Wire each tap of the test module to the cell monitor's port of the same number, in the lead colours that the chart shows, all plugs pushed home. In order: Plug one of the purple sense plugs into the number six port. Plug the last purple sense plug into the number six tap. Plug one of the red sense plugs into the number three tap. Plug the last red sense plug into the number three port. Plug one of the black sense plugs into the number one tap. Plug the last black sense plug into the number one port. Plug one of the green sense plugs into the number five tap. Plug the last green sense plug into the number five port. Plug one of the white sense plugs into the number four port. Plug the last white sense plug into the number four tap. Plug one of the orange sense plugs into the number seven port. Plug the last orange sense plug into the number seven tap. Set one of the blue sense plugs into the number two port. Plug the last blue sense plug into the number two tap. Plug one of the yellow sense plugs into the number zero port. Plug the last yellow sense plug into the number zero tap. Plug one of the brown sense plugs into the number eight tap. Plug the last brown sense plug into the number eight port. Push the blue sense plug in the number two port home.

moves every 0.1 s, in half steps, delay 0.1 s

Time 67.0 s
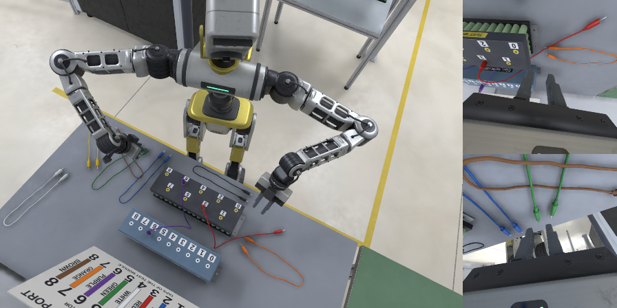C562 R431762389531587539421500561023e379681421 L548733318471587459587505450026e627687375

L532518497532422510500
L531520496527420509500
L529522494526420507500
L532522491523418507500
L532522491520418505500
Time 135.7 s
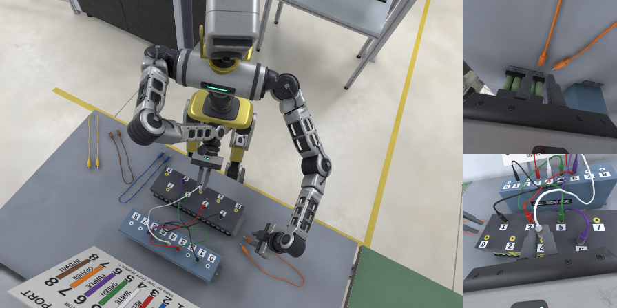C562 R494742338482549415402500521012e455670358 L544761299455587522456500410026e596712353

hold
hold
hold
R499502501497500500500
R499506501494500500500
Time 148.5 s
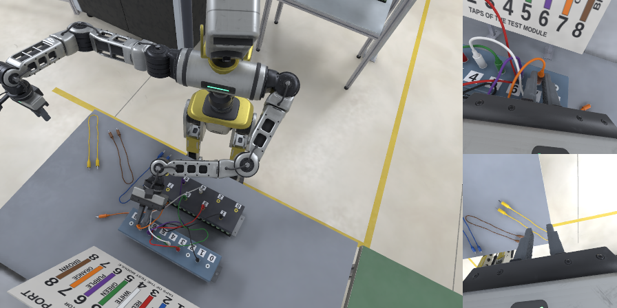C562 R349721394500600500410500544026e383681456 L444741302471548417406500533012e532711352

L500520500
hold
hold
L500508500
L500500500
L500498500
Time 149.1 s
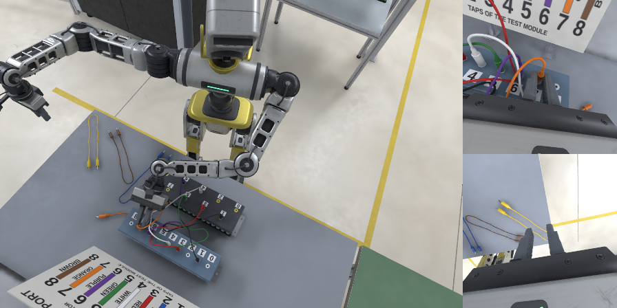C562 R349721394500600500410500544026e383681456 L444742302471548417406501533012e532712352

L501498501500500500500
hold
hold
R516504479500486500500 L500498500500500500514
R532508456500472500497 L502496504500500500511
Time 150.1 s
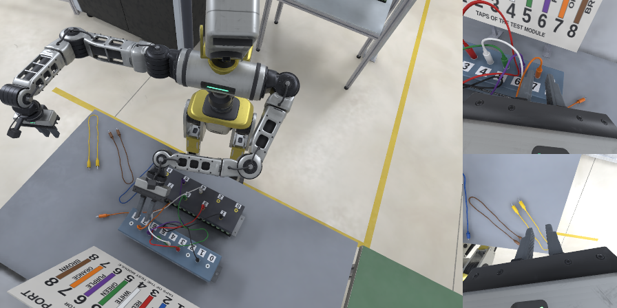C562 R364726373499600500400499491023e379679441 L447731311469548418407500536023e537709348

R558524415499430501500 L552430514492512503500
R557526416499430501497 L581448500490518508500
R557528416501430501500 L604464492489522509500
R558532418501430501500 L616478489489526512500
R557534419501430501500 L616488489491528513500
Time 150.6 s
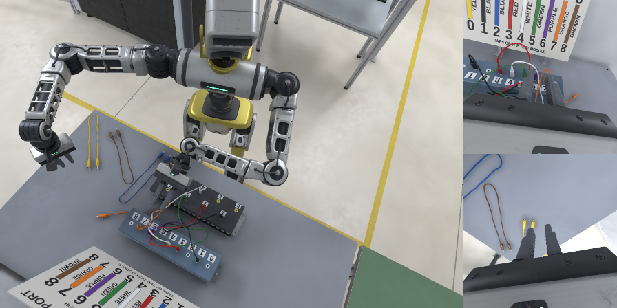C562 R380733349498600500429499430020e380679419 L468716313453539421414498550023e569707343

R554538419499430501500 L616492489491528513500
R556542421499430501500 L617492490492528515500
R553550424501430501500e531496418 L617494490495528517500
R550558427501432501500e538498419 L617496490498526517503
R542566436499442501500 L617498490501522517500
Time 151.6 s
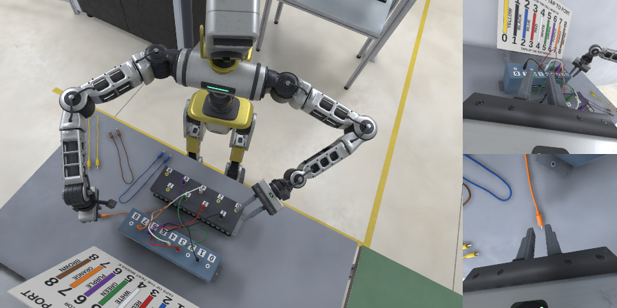C562 R401761318497600500517500401020e394687387 L530713307418520446443480580026e630686381

R500500500 L615500486518494495500
L620500484524486489500
L620496484528478484500
L620496484527472479500
L620496484530466473500
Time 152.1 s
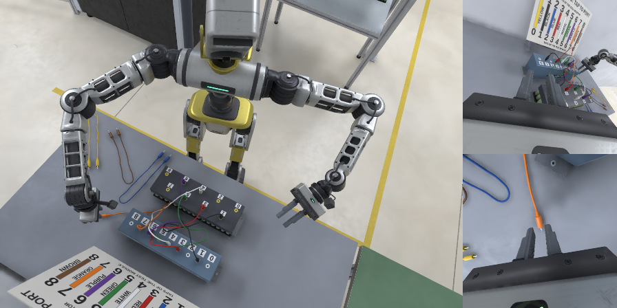C562 R401762318496600499517500401020e394688387 L567712303427538443432469566026e636681401

L621494483532462470500
L622490484532458467500
L621488485531456466500
L623486487530454467500
L624488488530456467500
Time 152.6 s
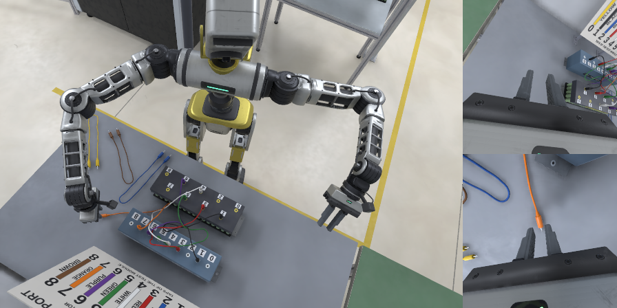C562 R401762318496600499517500401020e394688387 L601710299467572439406479526026e637679402

L624492488526462472500
L621498488521470476500
L600518491513480482500
L570540491507490490500
L539550492503496494500
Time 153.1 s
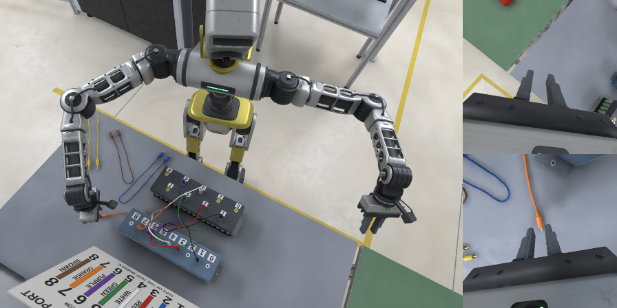C562 R401762318496600499517500401020e394688387 L633711297501586449400498495026e635679395

L514548496
L503532500
L499512499500500500500
hold
hold
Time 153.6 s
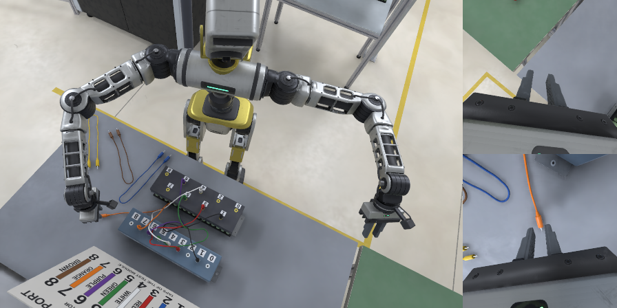C562 R401762318496600499517500401020e394688387 L636720296503587450400500494026e635679395

R500524500
R501546501
R501550501
R501540499
R500526500
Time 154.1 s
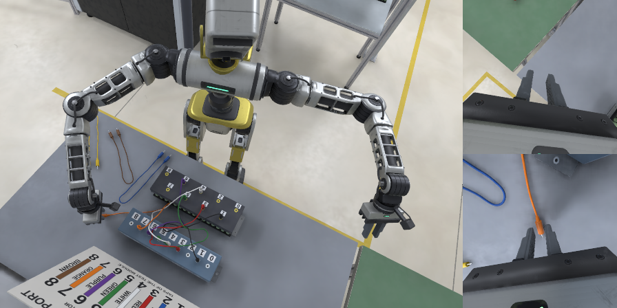C562 R402770318496600499517500401020e395691386 L636720296503587450400500494026e635679395

R500512500
hold
hold
R500500500500500500480
hold
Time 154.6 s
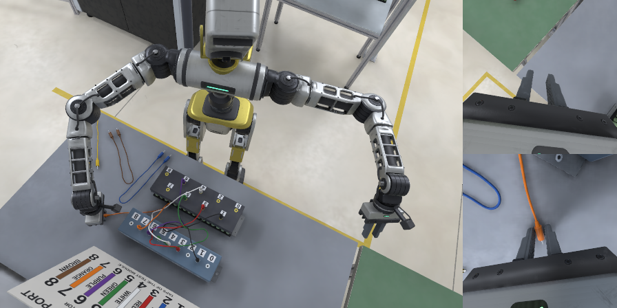C562 R402774318496600499517500401020e396693385 L636720296503587450400500494026e635679395

hold
hold
R500500503
R498500514
R494500527
R493500531
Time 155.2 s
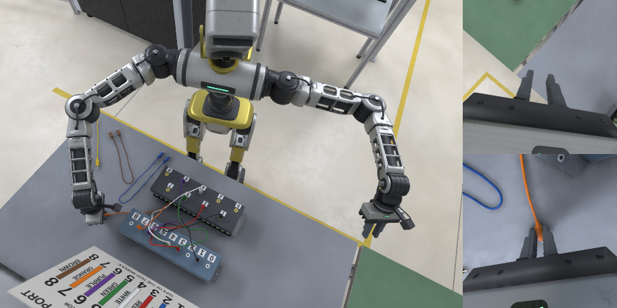C562 R401774320496600499517500401012e394692388 L636720296503587450400500494026e635679395

R494500527500500500515
R497500516500500500507
hold
hold
hold
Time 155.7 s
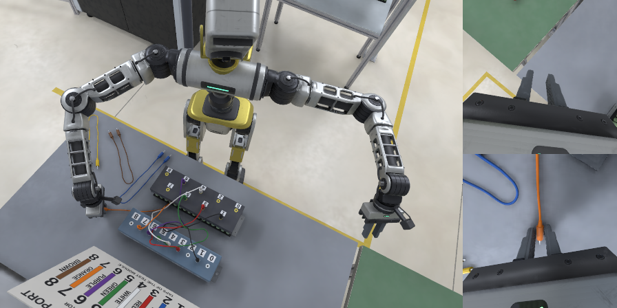C562 R400774325496600499517500401019e392692391 L636720296503587450400500494026e635679395

R501498501499500513500
R503498500496500526500
R503498500494500530500
R503498500496500529500
R503498500497500519500
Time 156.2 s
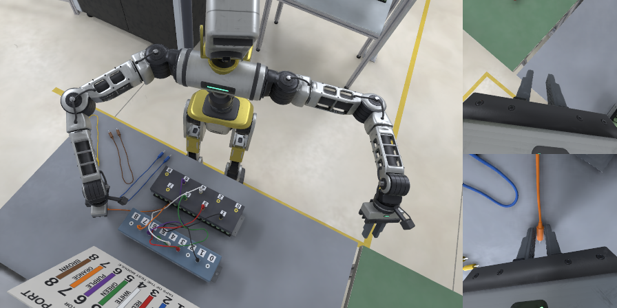C562 R401773325481598497517500401019e392691390 L636720296503587450400500494026e635679395

hold
hold
R500500500500500500481
hold
hold
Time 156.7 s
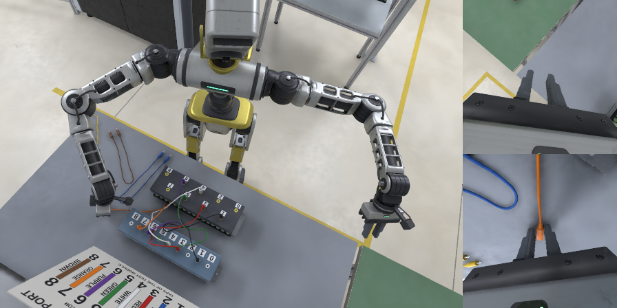C562 R401773325472596495517500401012e393690389 L636720296503587450400500494026e635679395

hold
hold
hold
R501472501
R504440501
R509408502498500496500
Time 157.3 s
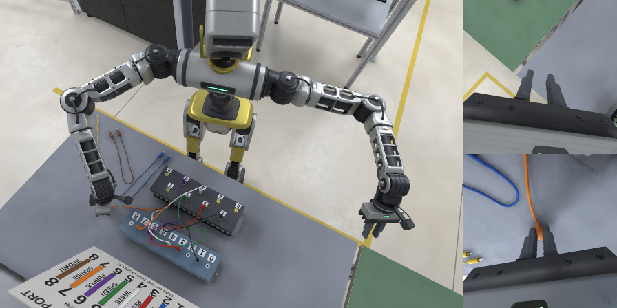C562 R401769325472596495517500401012e392689389 L636720296503587450400500494026e635679395

R516390503497502494500e481452524
R524382506492506488500e480452528
R533382505488510478500e481456536
R539384508483512471500
R546386509483514468500
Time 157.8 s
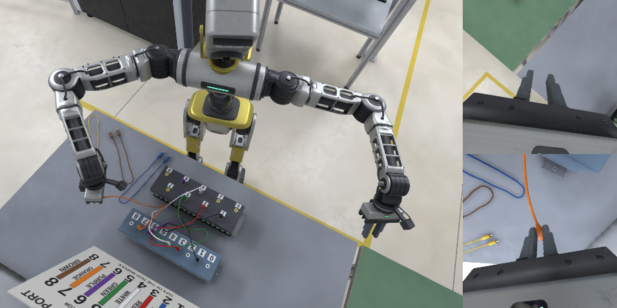C562 R409735326488598486509487401012e386676400 L636720296503587450400500494026e635679395

R551386509483516463500
R557390508482518457500
R560394511482518454500
R566396514482518449500
R571400513483518444500
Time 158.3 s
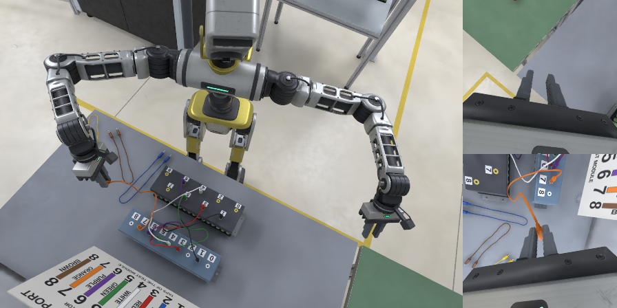C562 R425704330523592468484471406012e382672410 L636720296503587450400500494026e635679395

R576406515486518438500
R582420517488518433500e488504546
R587438520489516428500
R589470521492512428500
R583506521495510428500
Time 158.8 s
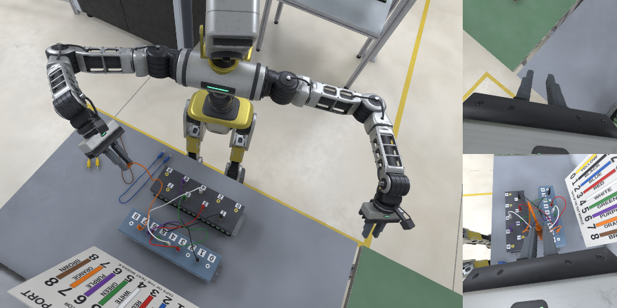C562 R448685335566558452453482413012e380675422 L636720296503587450400500494026e635679395

R569548519497506438500
R555584514499504453500
R539610511500502473500
R526622507499500489500
R519624506
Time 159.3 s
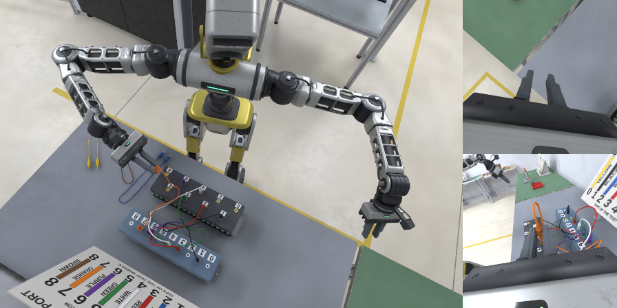C562 R461705338581530449447499415012e379682428 L636720296503587450400500494026e635679395

R512624505
R506616503
R503604503
R501580501
R500556500e505524494
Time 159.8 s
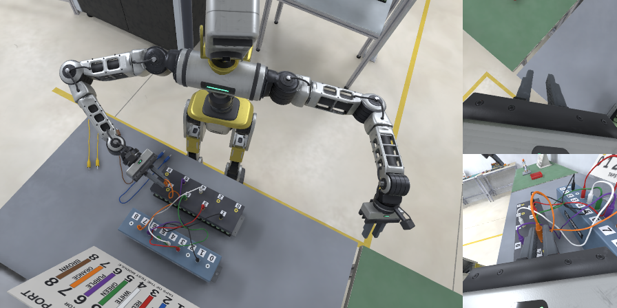C562 R464738339581530449447500415012e381697423 L636720296503587450400500494026e635679395

R499530501e503508494
hold
R500500500
hold
R500500500501500499500
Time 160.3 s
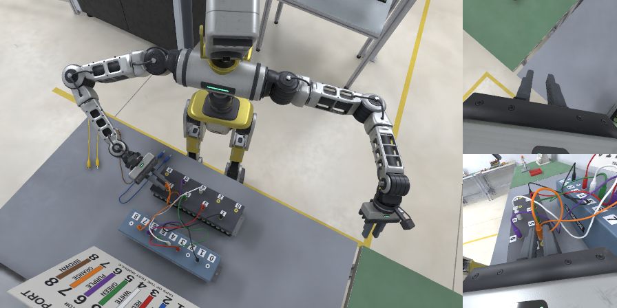C562 R464741339581530449447499415012e382698422 L636720296503587450400500494026e635679395

R501504501500500497500
R500508500497500494500
R500508500
R500508500
R500510500
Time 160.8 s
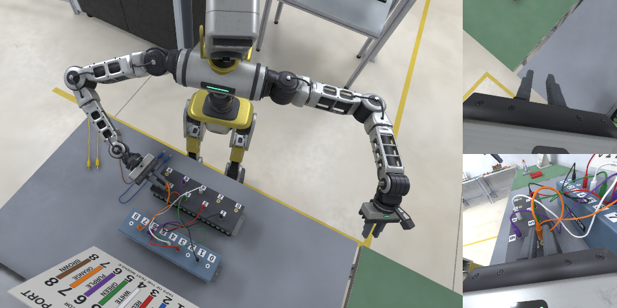C562 R464743339582527449447500415012e382701423 L636720296503587450400500494026e635679395

R500512500
hold
R501508499
hold
hold
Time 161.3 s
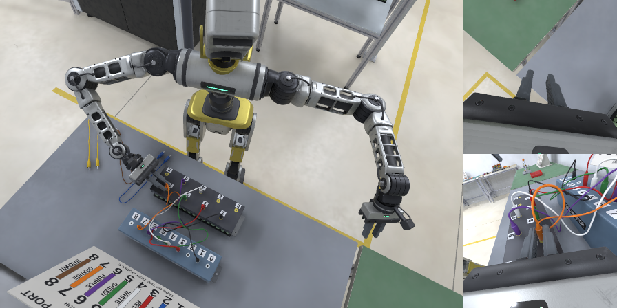C562 R464745339582527449447500415012e382702423 L636720296503587450400500494026e635679395

R501510499
R500516500
R500520500
R500522500
R500520500
R500516500
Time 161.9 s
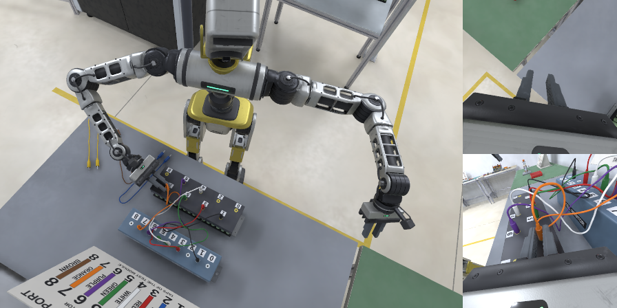C562 R464746339582526449447500415012e383703423 L636720296503587450400500494026e635679395

hold
hold
R500508500
R500500500
R500498500 L500500500
hold
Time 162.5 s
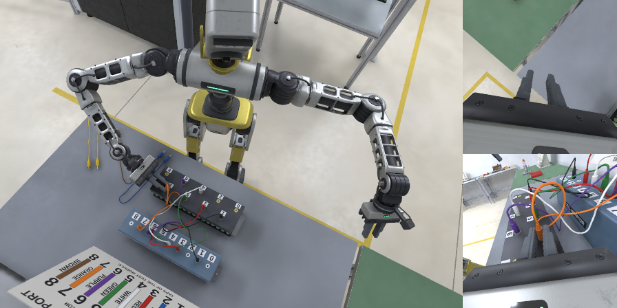C562 R464746339582527449447500415012e383703423 L636720296503587450400500494026e635679395

hold
hold
R500498500500500500514
R496498502500500500511
R481488512
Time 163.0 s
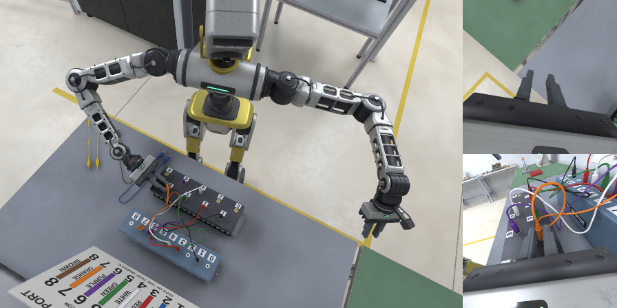C562 R464746339581527449447500415022e383702423 L636720296503587450400500494026e635679395

R462474525503500500500
R453446531514500499500
R456424530525500499500
R470428524540500498500
R484442518548500498500
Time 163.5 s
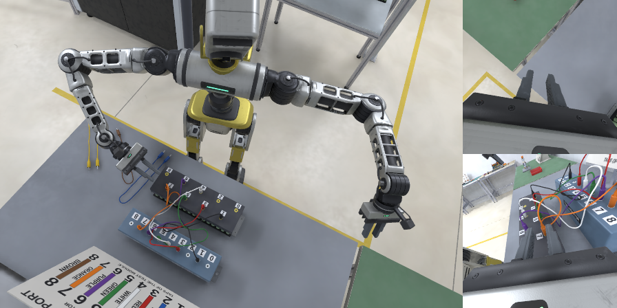C562 R453731347582536455447516417023e379687433 L636720296503587450400500494026e635679395

R488448516554502500500
R489452527561508504500
R489456542567512507503
R492470557573516509500
R496490567576518512500
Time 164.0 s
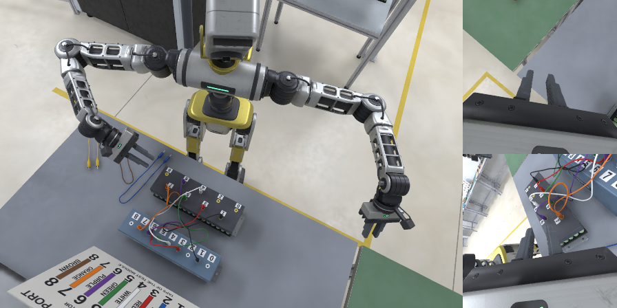C562 R450719357576560477439556445026e379682435 L636720296503587450400500494026e635679395

R499512569576522517500
R499532567573524523500
R499546561571528526500
R497556551568530529500
R495564544564532534500e501512455
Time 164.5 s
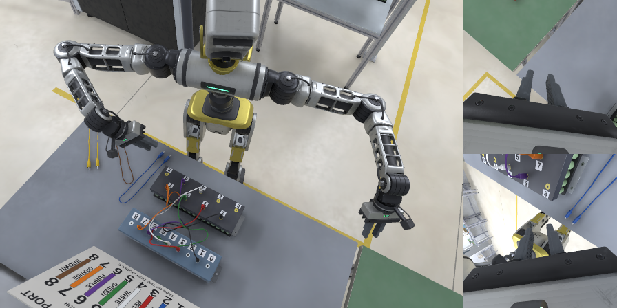C562 R449728374558581509419558505026e379683430 L636720296503587450400500494026e635679395

R495570538560534538500
R495574536553534543500
R495580536549532544500
R496584529540528539500
R495584520528522531500
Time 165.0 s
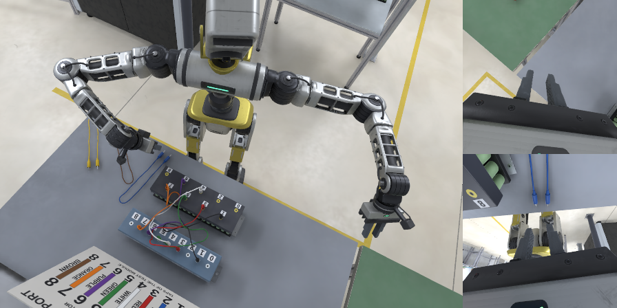C562 R448750384533587537414511550026e381690415 L636720296503587450400500494026e635679395

R496570513515512519500
R500550506505504507500
R501528501
hold
hold
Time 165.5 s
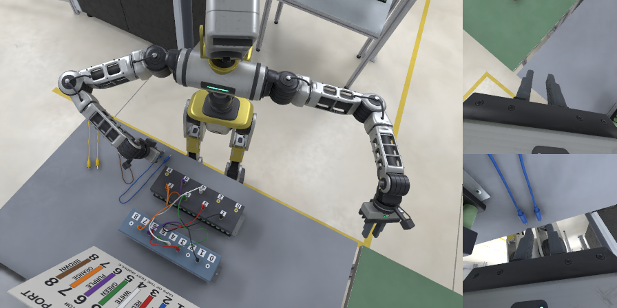C562 R448762386528586542417500555026e383695412 L636720296503587450400500494026e635679395

hold
R500522500
R500546503500502500500e504508493
R500548503e505510491
R500538500
R501526501
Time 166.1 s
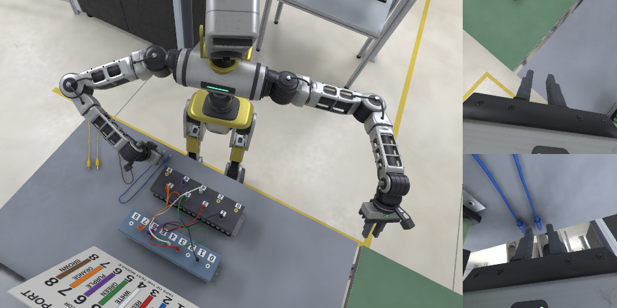C562 R448770386528586542417500556026e384697410 L636720296503587450400500494026e635679395

R500512500
R500504500
hold
R500502500500500500474
hold
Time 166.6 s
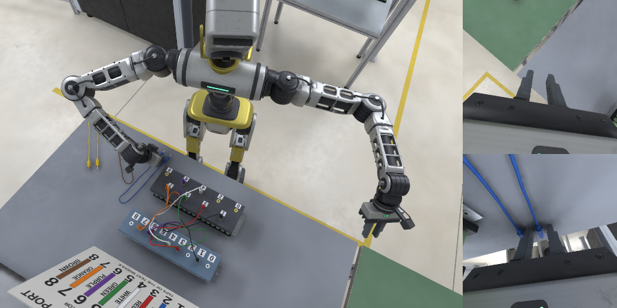C562 R448773386528586542417500556024e384698410 L636720296503587450400500494026e635679395

hold
hold
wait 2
R501472501
R501440501
R503410500
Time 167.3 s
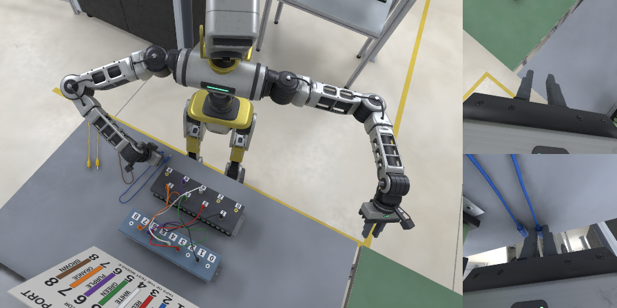C562 R448768386528587541417500556011e384697410 L636720296503587450400500494026e635679395

R504390501501502499500
R507378501498502496500
R511376499495502490500
R513376498494502486500
R514374499489502482500
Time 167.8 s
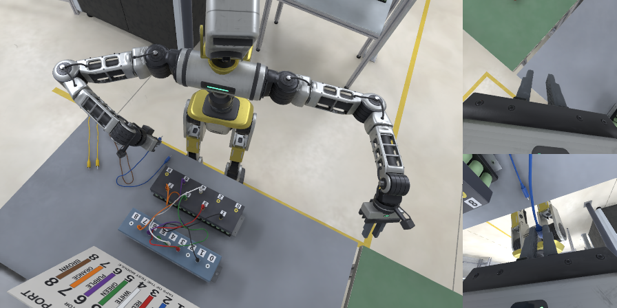C562 R450737386533587538418506557011e381687415 L636720296503587450400500494026e635679395

R516374501486502479500
R517374499485504478500
R517374496483504480500
R517374496482504478500e499470516
R518374498479506478500
